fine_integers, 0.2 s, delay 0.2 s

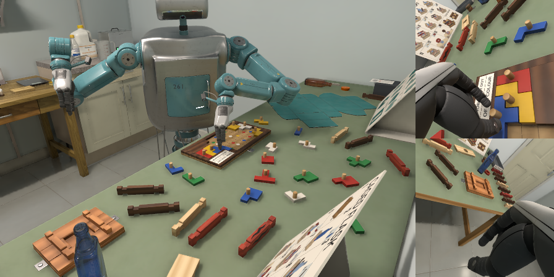R 380 -441 975, 0 0 -100, 100 0 0, 12, tips 15 28 125, 15 65 126, 7 43 74. L 467 71 825, 1 -1 -100, -96 27 -1, 12, tips 15 -27 124, 15 -66 126, 6 -43 74. Base. Camera 1410 -153 1310, -89 17 -43, 20 98 -3
38048,-44066,97520,22199,22206,38,1180,1479,2752,12473,1530,6526,12574,651,4338,7405,46710,7128,82480,-18890,25045,-165,1217,1541,-2747,12404,1516,-6628,12583,587,-4299,7362,0,0,0

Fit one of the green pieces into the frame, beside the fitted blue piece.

38044,-44077,97521,22199,22207,40,1187,1456,2776,12410,1532,6571,12590,647,4331,7408,50329,3970,84855,-17860,25775,-175,1242,1542,-2737,12398,1496,-6614,12580,573,-4314,7397,-6,7,1
